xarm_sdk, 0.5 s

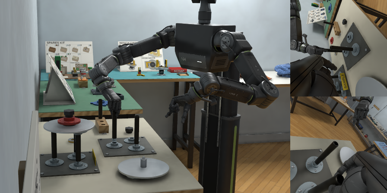R 571 -27 164, 0 0 -100, -17 99 0, 8, tips 13 25 104, 14 53 105, 6 38 53, -9 36 47, -18 35 42. L 481 285 201, 57 0 -82, 0 100 0, 61, tips 13 11 103, 13 -89 104, 5 -37 63, -8 -34 56, -18 -33 50. Base. Camera 1575 1510 649, -59 -78 -21, -80 60 2
right.set_servo_cartesian([570.9, -27.1, 163.7, 179.9, 0.2, -170.2])
right.set_gripper_position(82)
right.move_thumb(13.4, 25.2, 104.1)
right.move_index(14.4, 53.1, 105.4)
right.move_middle(5.6, 38.0, 53.1)
right.move_ring(-8.7, 35.7, 46.6)
right.move_little(-18.3, 35.0, 42.5)
left.set_servo_cartesian([481.4, 285.2, 201.2, 179.8, 35.1, 179.8])
left.set_gripper_position(641)
left.move_thumb(12.7, 10.6, 103.2)
left.move_index(12.6, -88.8, 103.8)
left.move_middle(4.8, -36.8, 62.7)
left.move_ring(-8.4, -33.7, 55.8)
left.move_little(-18.3, -32.7, 50.3)
base.move(0.0, 0.0, 0.0)

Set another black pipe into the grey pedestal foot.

right.set_servo_cartesian([570.5, -27.5, 156.5, 180.1, -0.1, -176.7])
right.set_gripper_position(0)
right.move_thumb(15.6, 43.0, 98.1)
right.move_index(15.8, 35.9, 99.2)
right.move_ring(-8.8, 35.9, 46.3)
right.move_little(-17.9, 35.0, 42.5)
left.set_servo_cartesian([481.3, 285.0, 201.3, 179.8, 35.1, 179.8])
left.set_gripper_position(646)
left.move_thumb(12.6, 10.3, 103.3)
left.move_index(13.0, -89.0, 104.2)
left.move_middle(4.8, -36.7, 62.6)
left.move_ring(-9.0, -33.9, 55.8)
left.move_little(-18.1, -32.5, 50.7)
base.move(0.0, -0.1, 0.0)
